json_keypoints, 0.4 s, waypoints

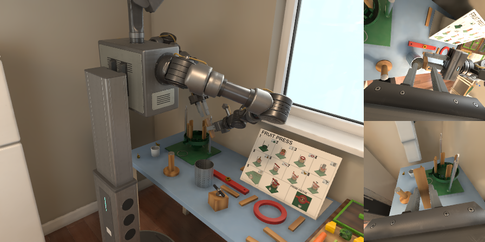R 410 -126 1035, 0 86 -51, 100 0 0, 23. L 409 -77 1099, 0 -51 -86, 0 -86 51, 35. Base. Camera -642 -1034 1667, 62 67 -40, 74 -68 1
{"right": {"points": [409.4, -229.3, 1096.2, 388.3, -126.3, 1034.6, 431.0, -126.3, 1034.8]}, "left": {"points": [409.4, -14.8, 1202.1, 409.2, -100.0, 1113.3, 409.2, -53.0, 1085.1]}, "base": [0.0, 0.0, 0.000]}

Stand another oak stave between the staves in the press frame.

{"right": {"points": [409.7, -230.1, 1095.9, 399.9, -127.0, 1034.5, 419.9, -127.0, 1034.5]}, "left": {"points": [409.9, -32.3, 1177.7, 409.8, -117.4, 1088.9, 409.9, -70.5, 1060.7]}}
